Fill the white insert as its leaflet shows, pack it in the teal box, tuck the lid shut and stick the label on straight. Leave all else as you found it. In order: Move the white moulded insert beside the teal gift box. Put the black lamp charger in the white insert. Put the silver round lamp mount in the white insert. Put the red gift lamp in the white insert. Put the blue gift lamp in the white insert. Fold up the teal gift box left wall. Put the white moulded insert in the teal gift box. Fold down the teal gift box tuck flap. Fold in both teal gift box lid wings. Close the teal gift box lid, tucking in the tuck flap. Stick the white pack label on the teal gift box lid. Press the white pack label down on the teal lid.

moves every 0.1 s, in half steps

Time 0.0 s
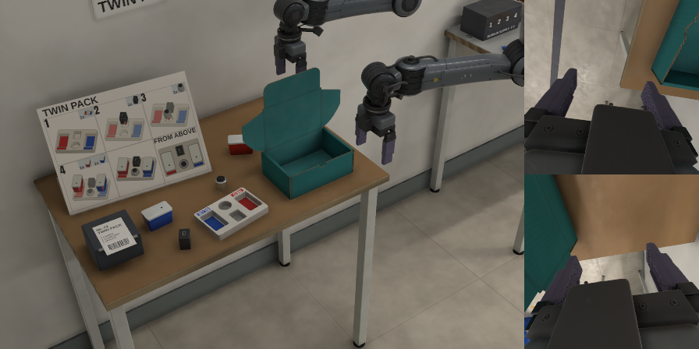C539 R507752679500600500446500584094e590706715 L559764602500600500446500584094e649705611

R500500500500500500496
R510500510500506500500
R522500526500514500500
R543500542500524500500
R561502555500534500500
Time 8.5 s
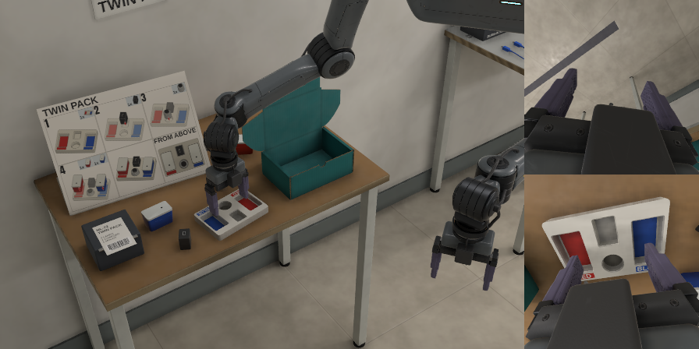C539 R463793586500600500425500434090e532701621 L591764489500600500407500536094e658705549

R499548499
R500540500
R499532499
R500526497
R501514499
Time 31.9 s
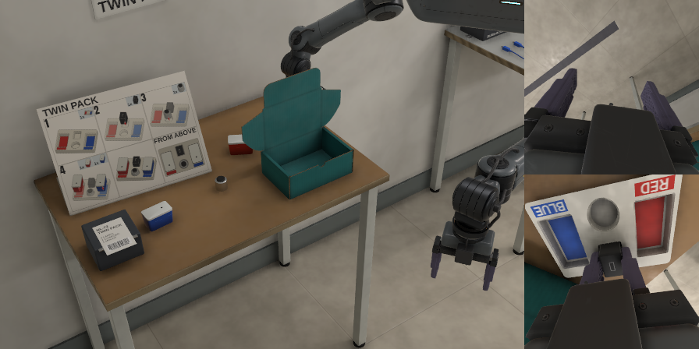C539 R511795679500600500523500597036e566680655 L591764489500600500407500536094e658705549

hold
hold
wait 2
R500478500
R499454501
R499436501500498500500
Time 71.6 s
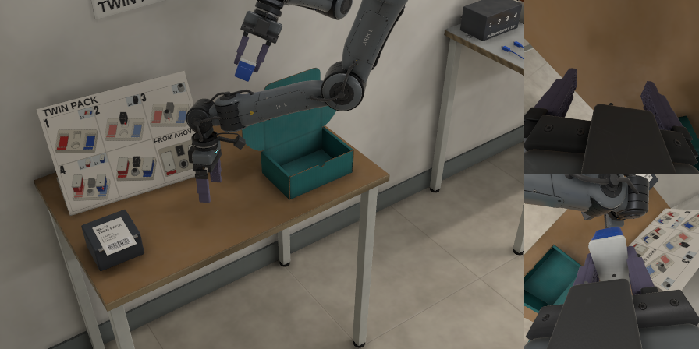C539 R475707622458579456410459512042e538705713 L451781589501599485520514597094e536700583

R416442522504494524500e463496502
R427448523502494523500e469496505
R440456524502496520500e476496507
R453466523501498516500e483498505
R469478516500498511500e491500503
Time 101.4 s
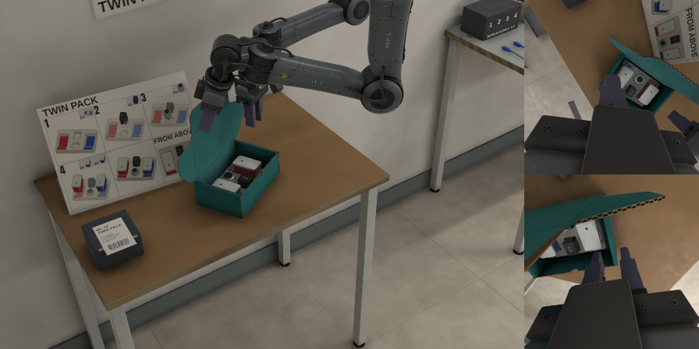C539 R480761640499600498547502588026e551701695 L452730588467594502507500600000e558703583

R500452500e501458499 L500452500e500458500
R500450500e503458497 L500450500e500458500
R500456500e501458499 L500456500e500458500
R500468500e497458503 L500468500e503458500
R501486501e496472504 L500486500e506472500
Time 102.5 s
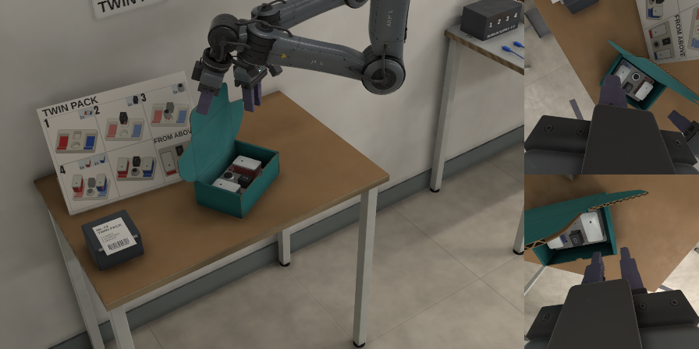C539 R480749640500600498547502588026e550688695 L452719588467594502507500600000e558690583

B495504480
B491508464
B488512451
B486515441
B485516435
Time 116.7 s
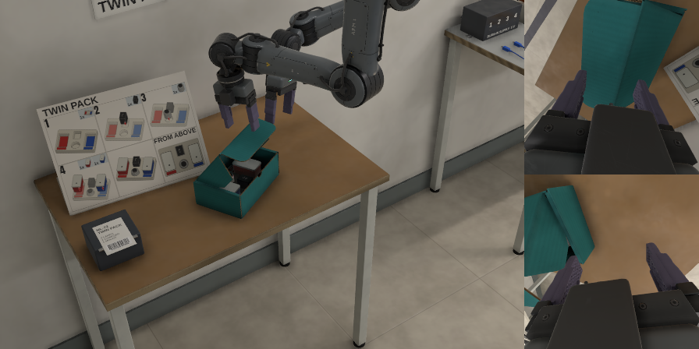C539 R497769656488597479550524583094e584688689 L474747612513599492412515546069e542690569

hold
hold
R500500500 L500520500
L497538500501502499500
L499540501
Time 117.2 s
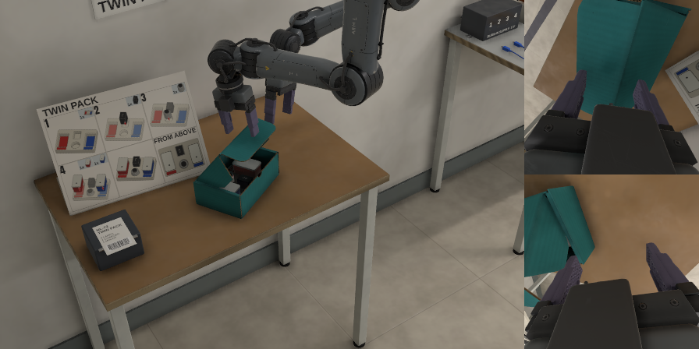C539 R497769656488597479550524583094e584688689 L473752612515599493413516546069e542690571

L499536501
L497532500
L494528503
L490526504
L489526505499500501491
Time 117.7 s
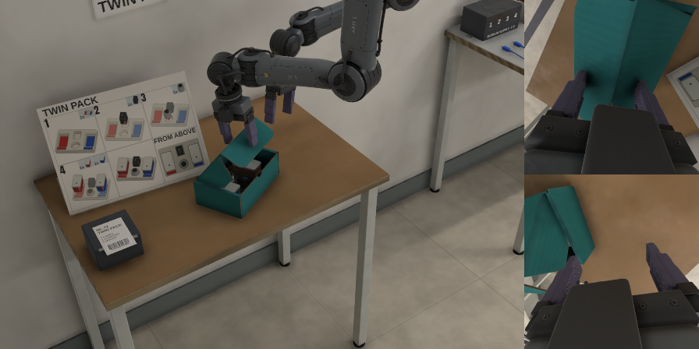C539 R497769656488597479550524583094e584688689 L472761613515599492413517546069e542690576

L487522507503500506500
L487518507507502513500
L493510504
hold
Le507500493
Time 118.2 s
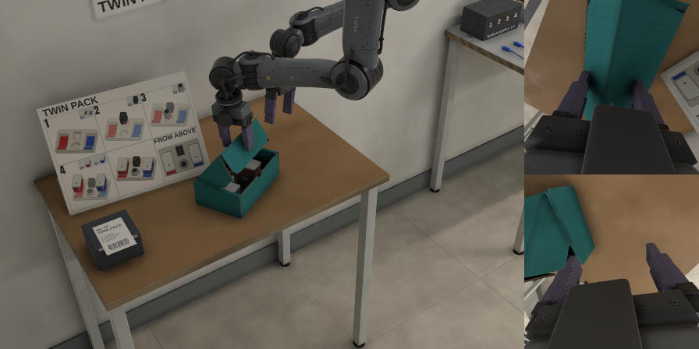C539 R497769656488597479550524583094e584688689 L470764614509599495412511547060e543690578

hold
L497504500503500506487
L494506503508500514500
L503514500512500521500e548498487
L509522497515500527497
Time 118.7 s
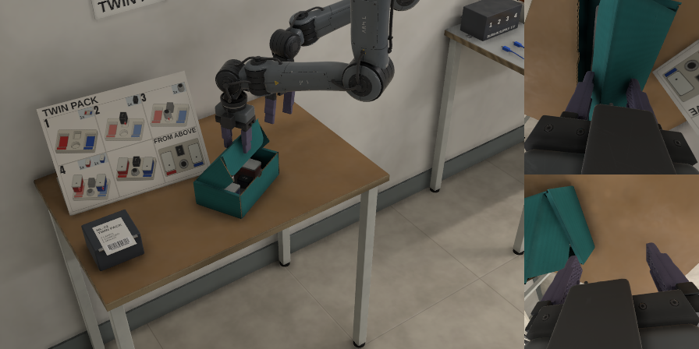C539 R497769656488597479550524583094e584688689 L469765614497600502412496547046e549690576

L511526495518500530500
L514528492516500531500e572488486
L513530493516500531500e563486484
L513530493518500530500e557486490
L511530495516500529500
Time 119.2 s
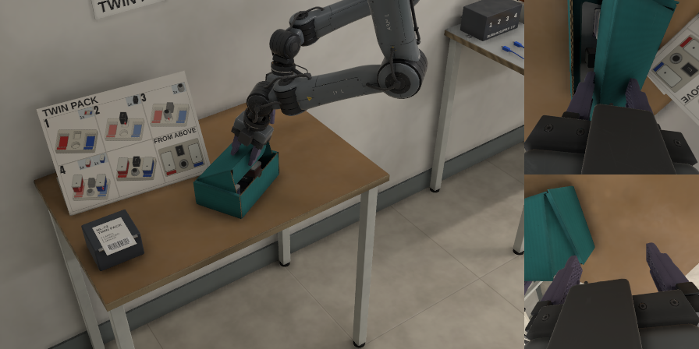C539 R497769656488597479550524583094e584688689 L473773612468593518418463544046e567687573

L509528495514500526500
L509522495510500519518
L511514495501500504500
L514510492495500491500
L519512490490500481500
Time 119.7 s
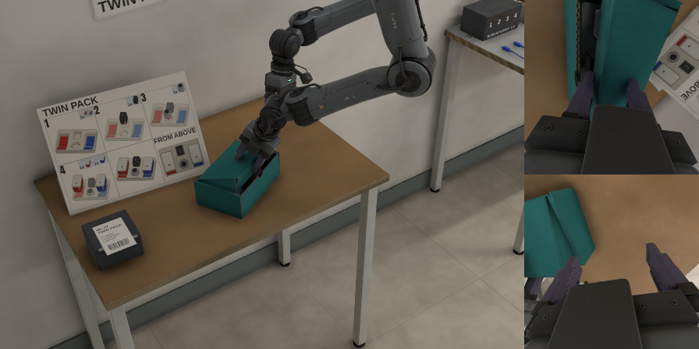C539 R497769656488597479550524583094e584689689 L475777611461590521421456542048e572685571

L519512490485500473500
L511510495482500467500
L506512497481500463500
L507514496480500461500
L506516497482500467500
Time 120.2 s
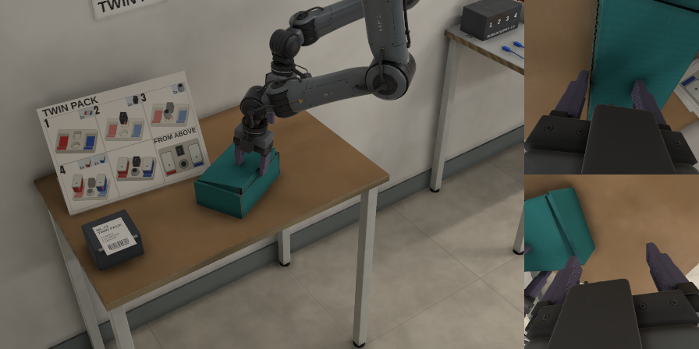C539 R497769656488597479550524583094e584689689 L478779609491599505412489547064e561688574

L504520499486500477500
L503518500490500484500
hold
hold
hold
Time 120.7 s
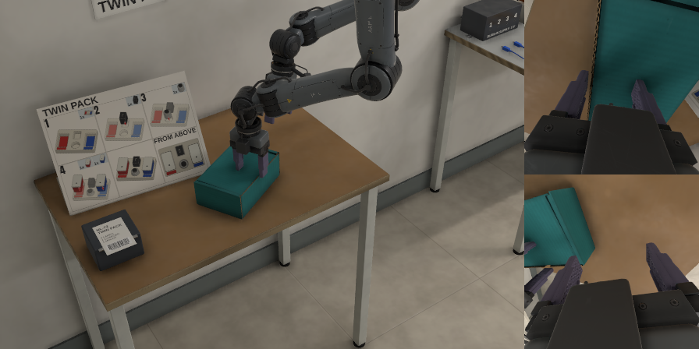C539 R497769656488597479550524583094e584689689 L478782609500600500412500547064e553690576

R503486514504496504500 L503480500
R502468531508490506500 L501456499
R503452550514484509500 L497438497501500501500
R500438561517482512500 L489430488501500507466
R504432568518480513500 L467436468508500523500
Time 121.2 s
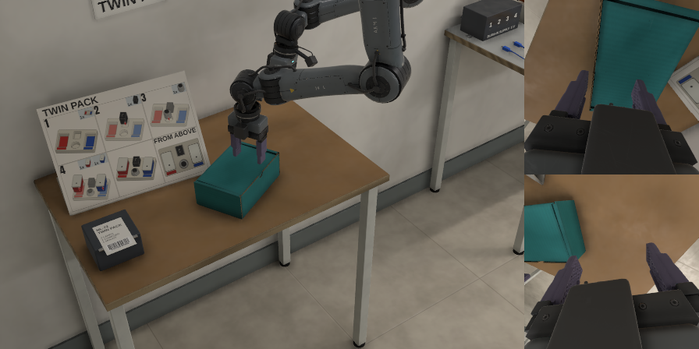C539 R497756668481598488537518591094e589689695 L476767608495600502412494547064e558689572

R506430569518480513500 L442448445512500538500e551488487
R504430571520478515500 L429452432515500547500e555486500
R501430571518478516500 L425452428516500551500e549486514
R501430568517480514500 L427452426516500554500e537490512
R502436559514482514500 L427450426516502554500e520494495
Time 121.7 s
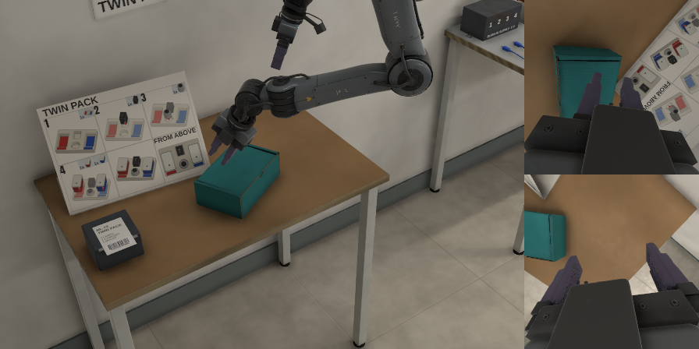C539 R498737687468595500516506599094e597688703 L457754588451586515425450543030e571686573

R502452545511486512500 L427448426517506553500e502498473
R501468533507490507500 L429448429519510551500e488500456
R500484514 L431446428519510551500e476500446
R500496503501500501500 L431446428520510550500
R499500501 L434446428519510543500
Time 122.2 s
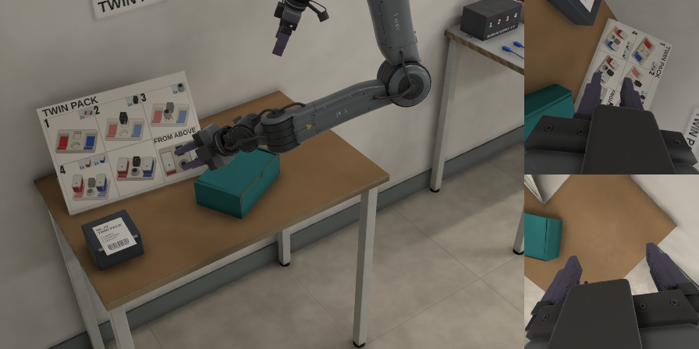C539 R499731693463593502509501600094e600687706 L437739568420550533462415536030e566686561

L436448428515510533500
L435450427507512519500
L436454425503512506500
L438456427500510500500
L441458427500510500500
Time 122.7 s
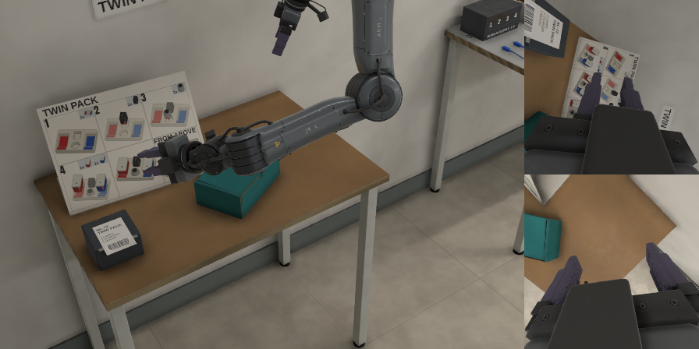C539 R498730693463593502509502600094e600687706 L420726548419538544476409535030e547683542

L443458430500510500500
L446460432500510500500
L459470448499508499500
L471480464499504499500
L486492483500502500500
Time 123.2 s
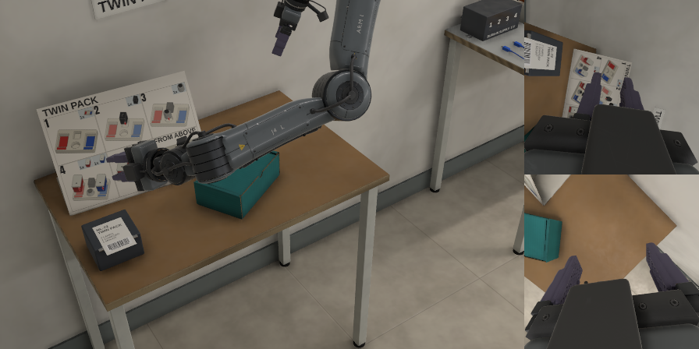C539 R498730693463593502509502600094e600687706 L408717533422538549479409537030e530674528

hold
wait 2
L500500500
hold
R500502500 L500502500
R500510500e499510499 L500510500e500512500
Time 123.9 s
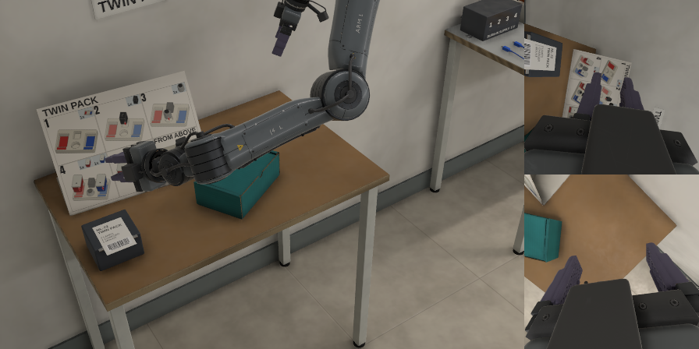C539 R498731693463593502509502600094e600687706 L408717533422538550479409537030e529673527

R500520500e499524499 L500520500e500524500
R500530500e497534497 L501530501e503534500
R500538500e500538500 L500538500e500538500
R500548500e503538509 L500548500e499540501
R501554499e504536518 L500552500e496540501
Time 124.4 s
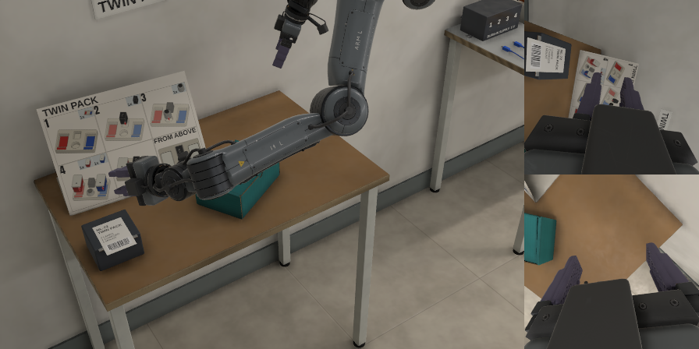C539 R498742692463593502509502600094e600696707 L408728533422538550479409537030e529682527

R500546500e503538511 L500546500e499540501
R500538500e500540500 L500540500e500540500
R500538500e499540499 L500540500e500540500
R500542500e500540503 L500540500e500540500
R499540501e500542497 L500538500e501540499
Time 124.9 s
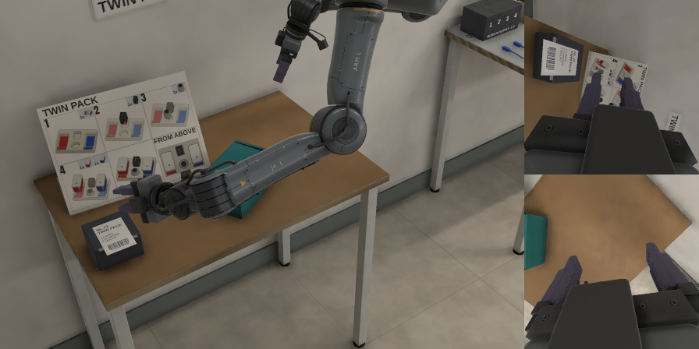C539 R498754692463593502509502600094e600707709 L408740533422538550479409537030e528693528

R500540500e499542496 L500540500e501542499
R501540499e500542500 L500542500e500542500
R500542500e500540500 L501542501e500542500
R499542501e500540500 L500540500e500540500
R500540500e500540500 L500540500e500540500
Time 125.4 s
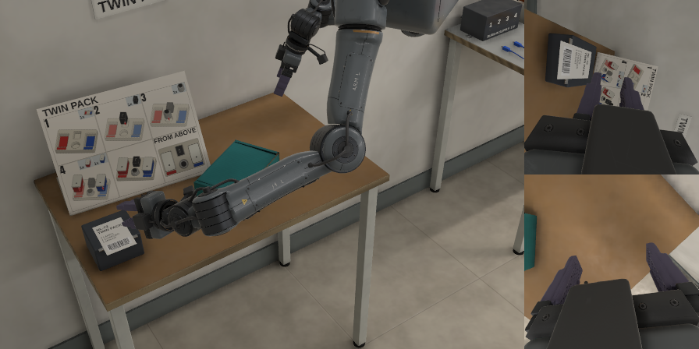C539 R498765692463593502509502600094e600719709 L408752533422538550479409537030e529705527

R500538500e500540500 L500540500e500540500
R500538500e499540499 L500538500e500540500
R500540500e499540499 L500538500e500540500
R500538500e500540497 L500538500e500540500
R500540500e500540500 L500540500e500540500
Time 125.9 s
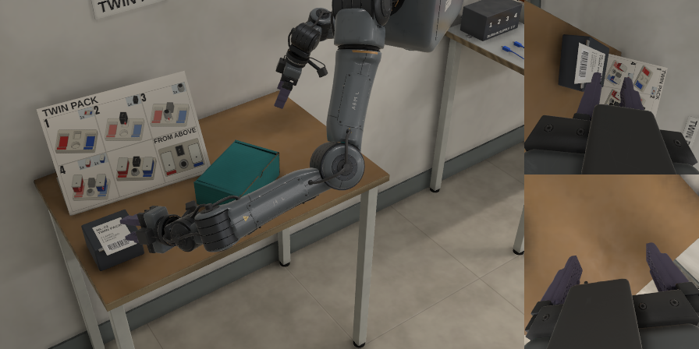C539 R498776692463593502509502600094e600730709 L408763533422538550479409537030e529716527

R500540500e499542499 L500540500e500540500
R500534500e499544490 L500534500e503540500
R500524500e496542479 L500524500e504538499
R501514499e497526486 L500514500e503522500
hold
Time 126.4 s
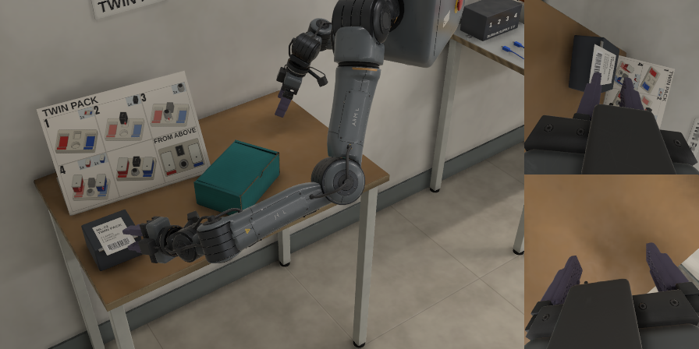C539 R498783692463593502509502600094e599740706 L408769533422538550479409537030e529726527

hold
hold
R500502500
hold
L500500500506500503500
L499498501518500510500
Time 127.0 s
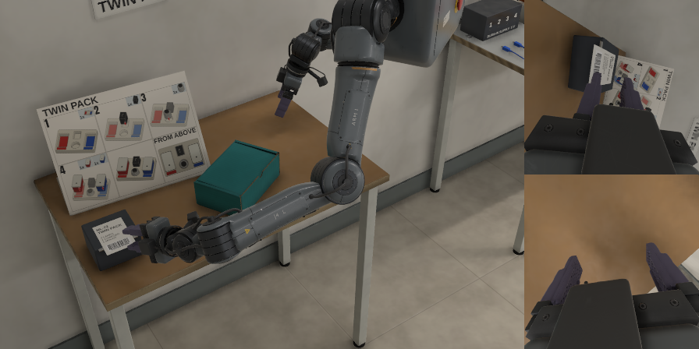C539 R498783692463593502509502600094e600740706 L408769533422537550480409535030e529726527

L497502503529500516500
L494512506538500522500
L493524507542500523500e431474497
L494540503528500515500e421464493
L497554497510500507500e422466503
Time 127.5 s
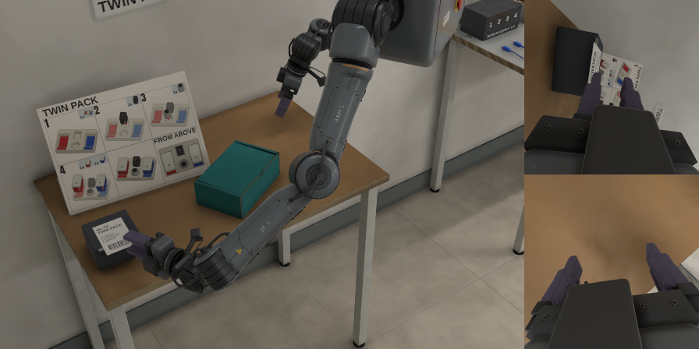C539 R498783693463593502509501600094e600740706 L407775535418506557496400505030e514721528

L494548500e442478512
L487532507
L480518517
L473508518
L474506516
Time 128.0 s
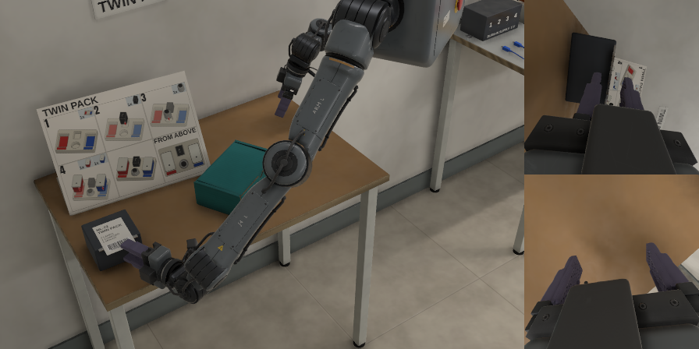C539 R498783692463593502509502600094e600740706 L403782537418504557498400504030e502718532

L477504516499500499470
R500500500 L486502511
hold
L500502500
hold
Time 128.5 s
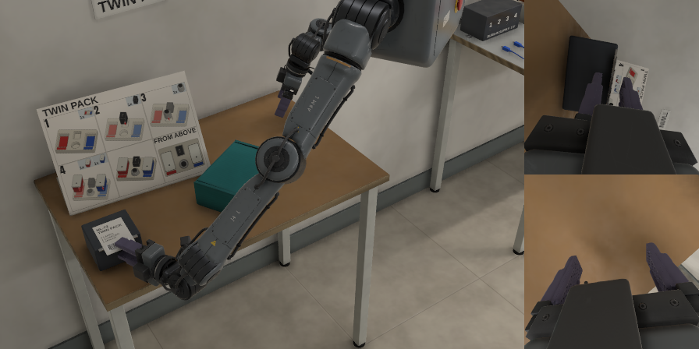C539 R498783692463593502509502600094e599740706 L399783539418505557497400505020e499717535

L499500501
hold
hold
hold
hold
hold
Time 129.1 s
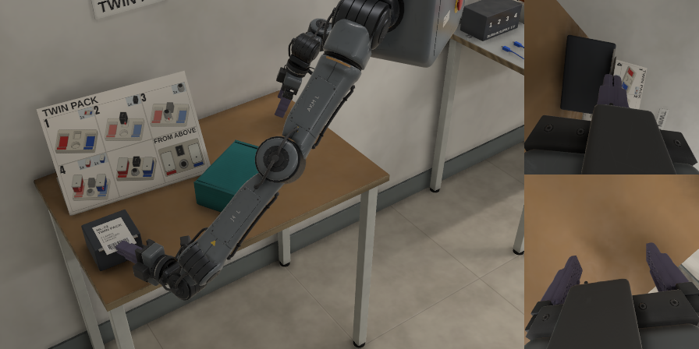C539 R498783692463593502509502600094e599740706 L399782539418504558498400504000e499717535

Le521510491
Le536514485
Le531512487
Le526508489
hold
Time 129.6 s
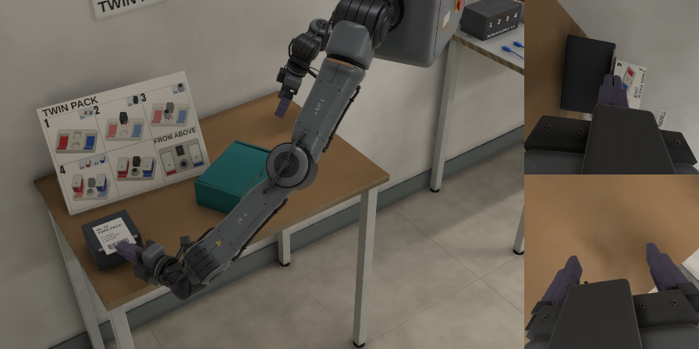C539 R498783692463593502509502600094e599740706 L399782539418504558498400503000e506719532

Le516502493
L499500501493498496500
L499492501487498493500
L499482501483500491500
L497476503483500491500
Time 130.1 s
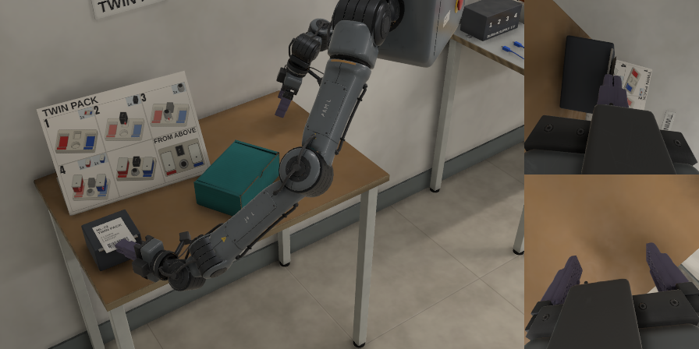C539 R498783692463593502509502600094e599740706 L399780540418512557494401511000e513718525

L499472501487500493500
L501468501493500496500
L501460499496500498500
L501452499
L504448502
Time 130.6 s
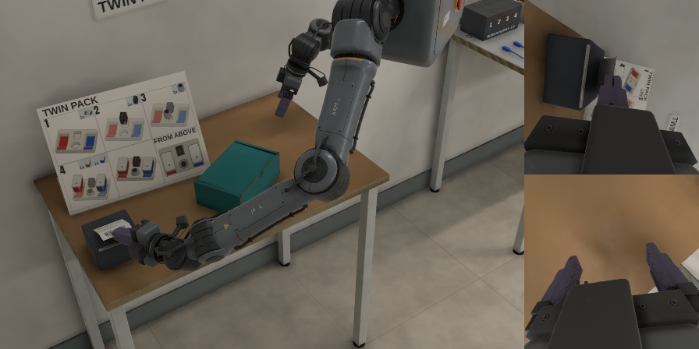C539 R498783693463593502509502600094e599740706 L399770540419519555490402518000e521713516

L510450507
L528458523
L549464545
L564470561
L571474568
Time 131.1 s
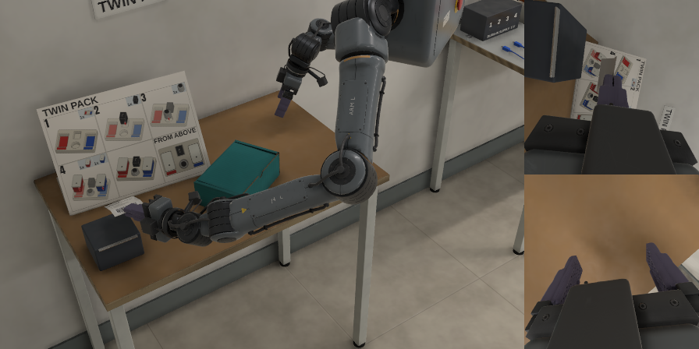C539 R498783692463593502509502600094e599740706 L409758549419519555490402518000e535710510

L574478571e568498493
L574482571500498500500e565498499
L572484569500494500500e569506509
L574488571501488501500e572516520
L574494571501484501500e576522533
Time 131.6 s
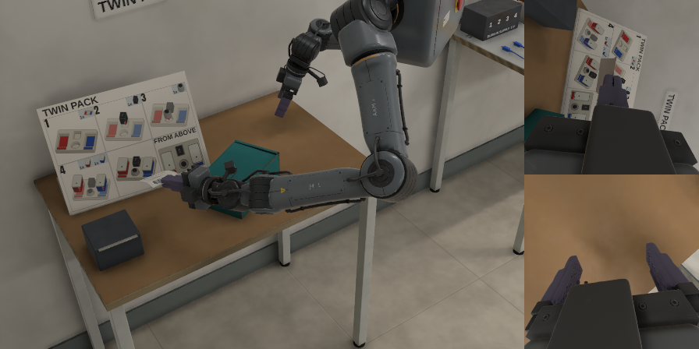C539 R498783692463593502509502600094e599740706 L429753569416519551489402518000e555711511

L572498569500482500500e575528544
L571500568500480500500e577530554
L572504567500478500500e576530565
L574506568500478500500
L572510569501480501500
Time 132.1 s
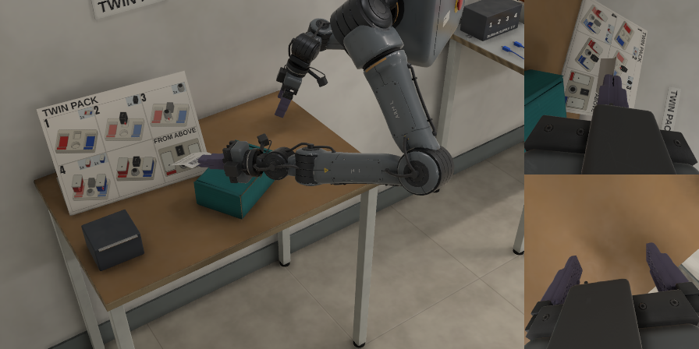C539 R498783692463593502509502600094e599740706 L450754588408519533485402515000e577719528

L571514568501478501500e566520583
L572518567500476500500e562514588
L569522564500478500500
L567526561500478500500
L556524549500480500500
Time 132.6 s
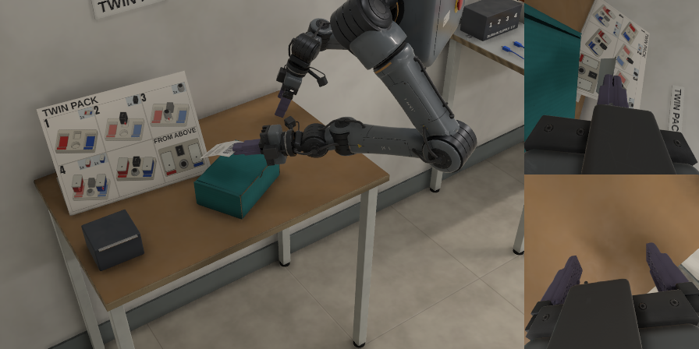C539 R498783693463593502509502600094e599740706 L470759606403519512482402511000e594722553

L537520536500484500500
L521512519
L507504507500498500500
hold
hold
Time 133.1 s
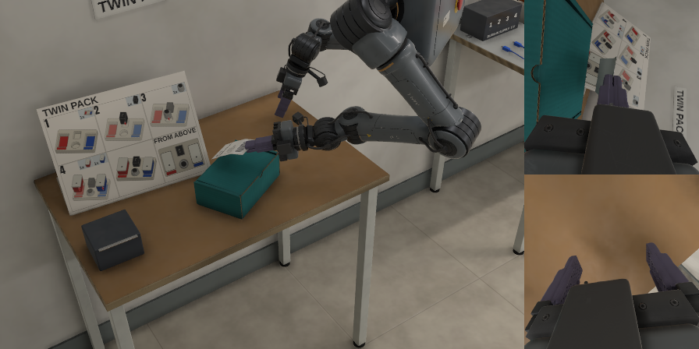C539 R498783692463593502509502600094e599740706 L475762611402519505481402510000e598722563

L500504500
L502518496
L502534493
L503536494499500496500
L503530497496502490500
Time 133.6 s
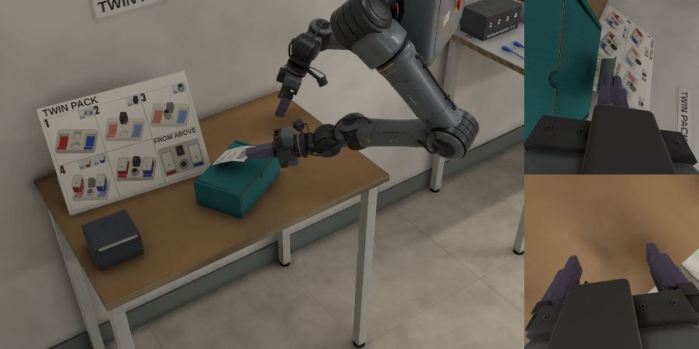C539 R498783692463593502509502600094e599740706 L475768610402520505480403511000e597723563

L503522497492502486500
L501516499489500483500
L501514499489500480500
L503514500489500480500e492508497
L501514499489500480500e480514488
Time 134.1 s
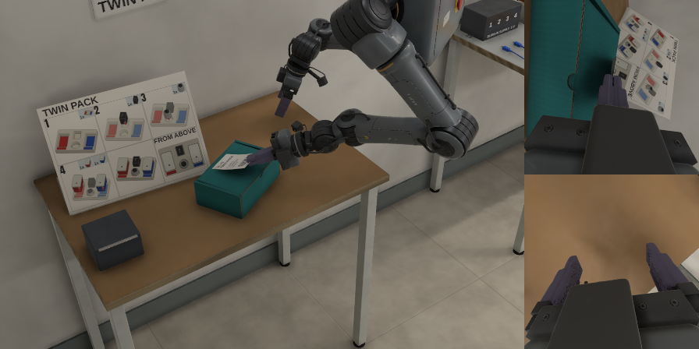C539 R498783693463593502509502600094e599740706 L476773610407537503465409520000e596723563

L500514497489500480500e484510498
L500514500490500481500e494506514
L503514500490500481500e497506520
L503512500489500480500e487512510
L503510500490500481514e477516500
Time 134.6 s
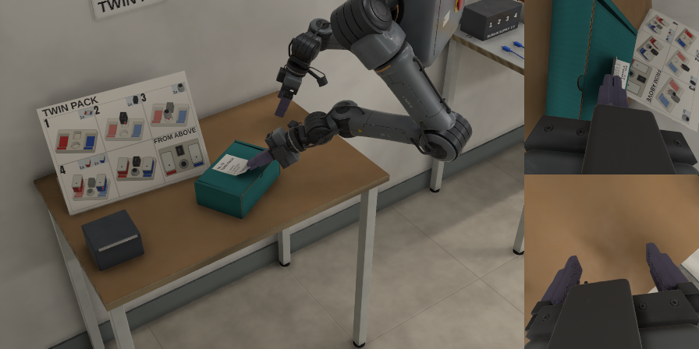C539 R498783693463593502509502600094e599740706 L476777609415553498448419528000e593726565

L501502499e486510497
L501494499497500497500e497502500
hold
L503496497
L510494493
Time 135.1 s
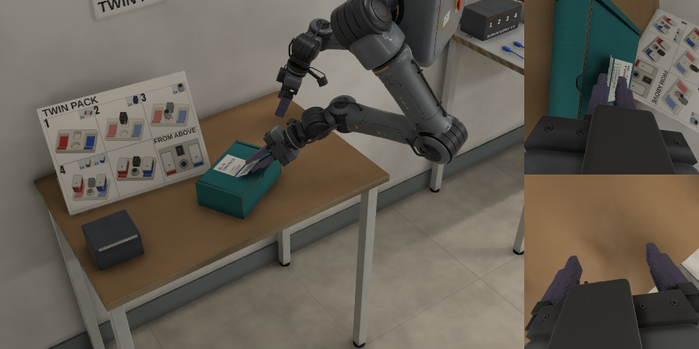C539 R498783693463593502509502600094e599740706 L477776609418557497445422531014e592727564

L519490490
L523486489
L524486488
L521488488
L517490489
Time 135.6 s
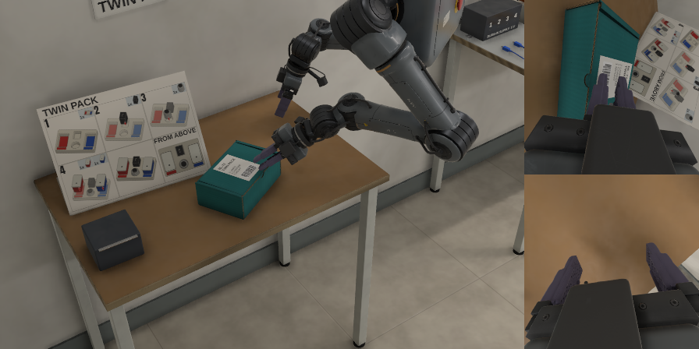C539 R498783693463593502509502600094e599740706 L483773606418557497445422531014e597722561

L510492493
hold
hold
hold
L499482499
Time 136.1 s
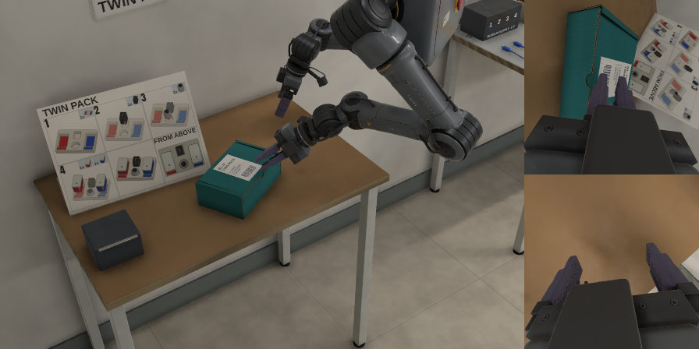C539 R498783692463593502509502600094e599740706 L484771605418557497445422531014e598721560

L493466493
L475472474501504499500
L453486454501510499500
L435498446500516497500
L429508455500518489500
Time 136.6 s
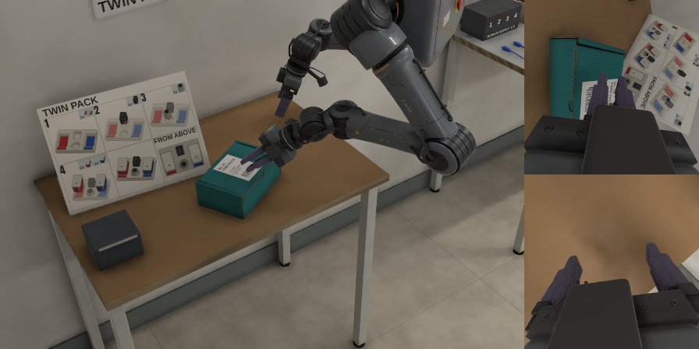C539 R498783692463593502509502600094e599740706 L473767595420559504446424535014e591722549

L441516482498518466500e409530440
L464518509494516445500e400544482
L482516531491512433500e397560535
L496516548490508429500
L507514565489506430500
